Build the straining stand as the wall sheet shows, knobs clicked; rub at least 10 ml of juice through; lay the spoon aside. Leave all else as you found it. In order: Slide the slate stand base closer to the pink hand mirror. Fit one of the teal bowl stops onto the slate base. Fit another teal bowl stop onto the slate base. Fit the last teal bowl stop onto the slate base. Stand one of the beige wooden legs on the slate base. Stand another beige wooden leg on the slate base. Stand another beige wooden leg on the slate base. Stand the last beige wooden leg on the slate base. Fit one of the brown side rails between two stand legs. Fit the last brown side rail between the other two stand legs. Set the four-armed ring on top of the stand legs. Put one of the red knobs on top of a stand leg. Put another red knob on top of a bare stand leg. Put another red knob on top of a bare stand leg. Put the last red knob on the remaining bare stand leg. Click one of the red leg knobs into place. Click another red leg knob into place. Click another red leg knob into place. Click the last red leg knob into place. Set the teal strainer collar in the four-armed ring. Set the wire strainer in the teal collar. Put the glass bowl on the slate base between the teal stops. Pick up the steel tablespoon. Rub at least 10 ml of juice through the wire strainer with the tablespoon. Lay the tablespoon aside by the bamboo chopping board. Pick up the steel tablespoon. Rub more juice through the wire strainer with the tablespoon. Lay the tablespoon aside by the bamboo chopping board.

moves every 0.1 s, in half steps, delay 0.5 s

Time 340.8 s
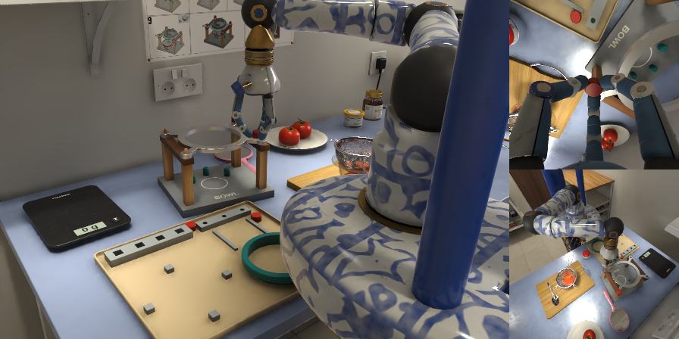C525 R507584493500600499446501584017t500483646i514508646m485508646e586527475

hold
R496510500
R494518499502500501500
R496520500
R500518500
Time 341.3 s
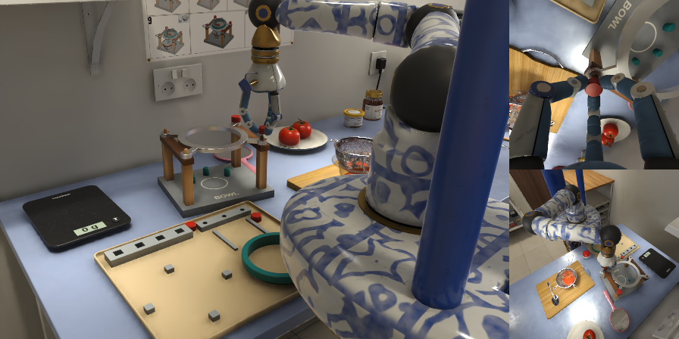C525 R510586500501600500446500584017t500483646i514508646m485508646e587528475

R500510500
R500504500
hold
hold
Rt500507497i491495495m509494495
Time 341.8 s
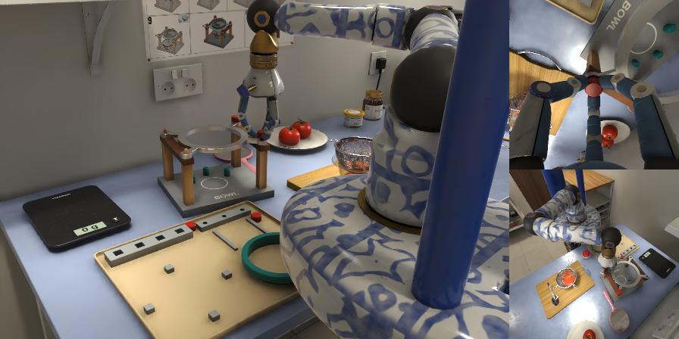C525 R509589500501600501446499584017t500483646i514508646m485508646e586529475

Rt500499500i499500500m501500500
Ri501500500m499500500
Rt500499500i501501500m499501500
Rt500498500i502501500m499501500
Rt500497500i503502500m498501500
Rt500497500i504502501m498502500
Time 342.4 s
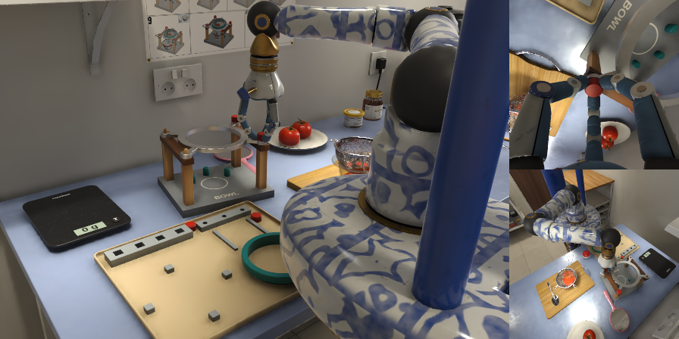C525 R509590500500600501446499584018t500483645i514508646m485508646e586529475

Rt500499500m498501500
Ri504502502
Ri504503502
R498490499i505503502
R498472499
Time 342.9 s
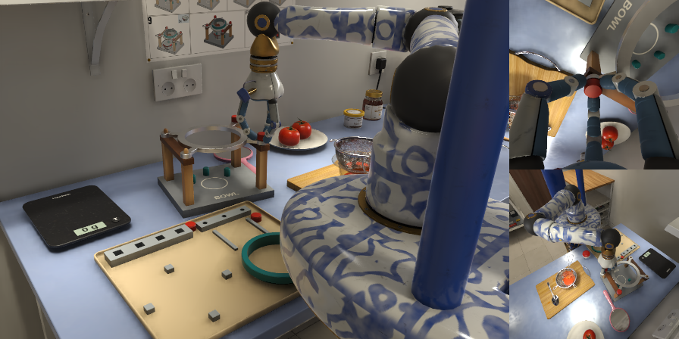C525 R509591500500600501446499584023t500479646i516509645m482510646e586529475

R483462485499500502500t500499500i502501500e490486502
R458468459494500504500m499501500e474494507
R436482436489500504500t500498501e456500511
R422498423488500505500e446508513
R417506416487500507500e440512512
R414508412486500506500e434518511
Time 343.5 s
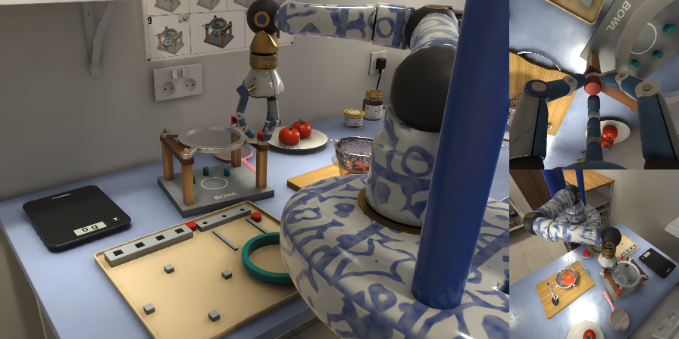C525 R509588500500600501446499584028t500479646i520512647m481511646e586528475

R415510415486500506500e433522509
R417514416485500508500e428518504
R422530420486500506500e432528502
R431556432488500505500e444542501
R451584451491500504500e463556497
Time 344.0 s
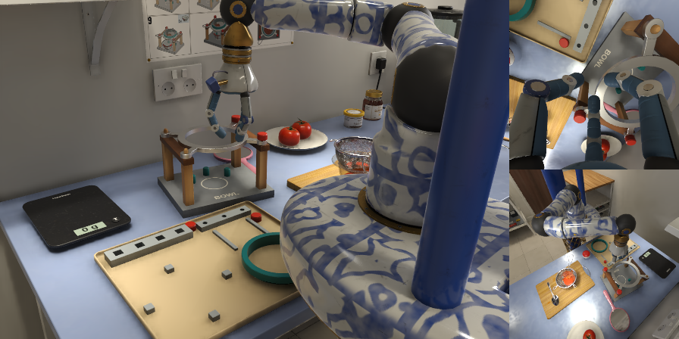C525 R491584482496600493446504584030t500477647i520512646m480511646e574528478

R473600473496500504500e484558496
R489596490e496552496
R499578497e500544496
R502548501
R501520503
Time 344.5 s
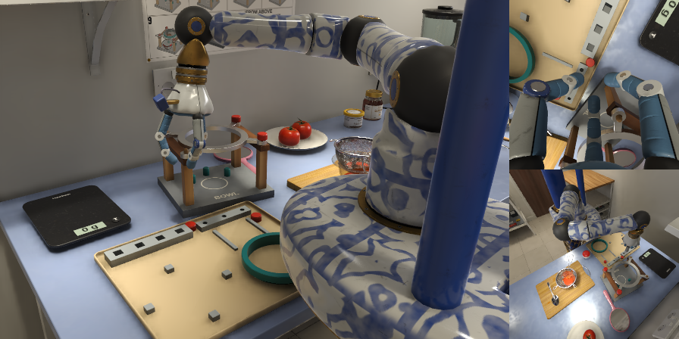C525 R469592460492598481446512583031t500477647i520512646m480512646e555535479

hold
hold
hold
R505512503
R509526505
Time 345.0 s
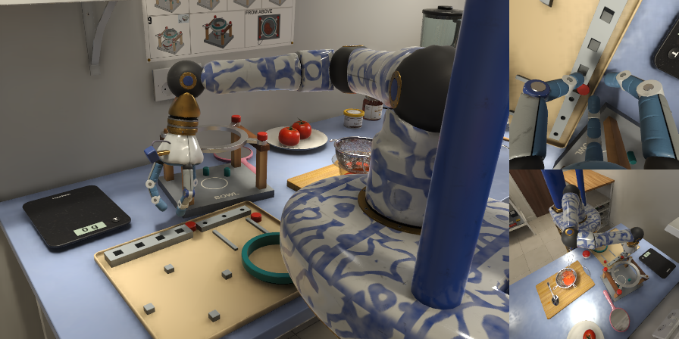C525 R465614456490597478446513583031t500477647i520512646m480512646e552547478

R507530504
R504526500
R507516490
R513506482e512510499
R515504479m498500502
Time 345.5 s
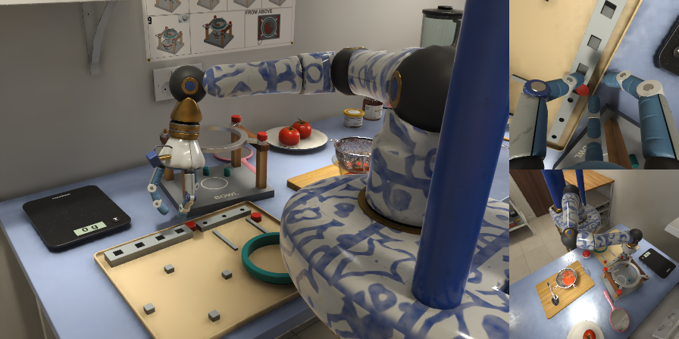C525 R466616457490597479446512583031t500477647i520512646m480512646e553548478

R515504479m496500502
R516504477
R516502477m494500503
R509492487m493499503
R502478496m492499503
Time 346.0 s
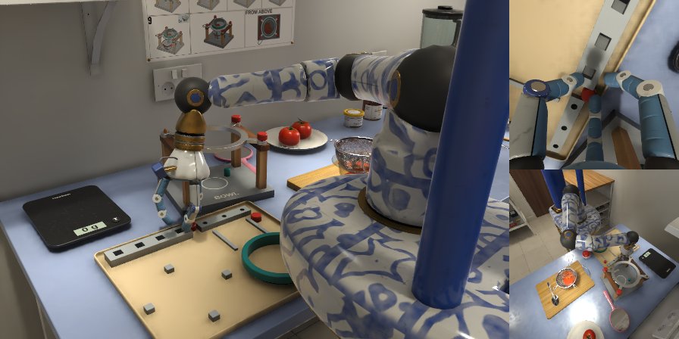C525 R468621454489597479446512583029t500477647i520512646m482512645e555551478

R499470502m496500501e499488502
R499472502500504500500m501501499e502494501
R504484502501518498500m503501499e506494501
R509498500504534496500e506494501
R512504499505548494500e511496501
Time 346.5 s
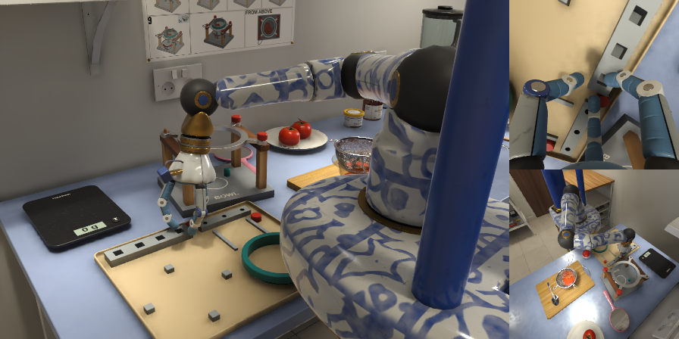C525 R471619450489597479446512583031t500477647i520512646m478512647e557550478

R512504499507556495500e511494501
R513504502508560493500e502490501
R513506502506560492500e497494501
R512506499505558491500e497500501
R512504499502554492500e494502499
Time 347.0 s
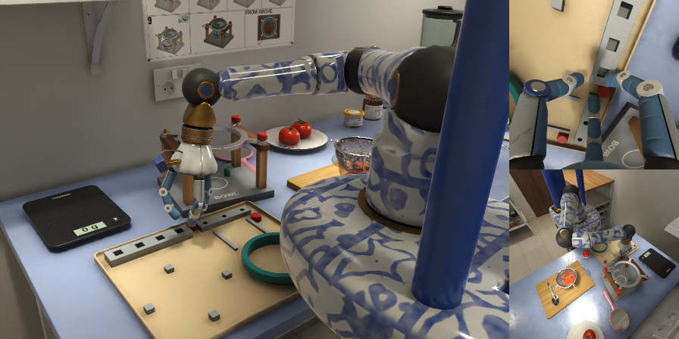C525 R472615450488598483462511592031t500477647i520512646m479512647e558548479

R509504500502546492500e491500500
R506502501503534495500e491498500
R503500499501518498500
R503500499500506500500
hold
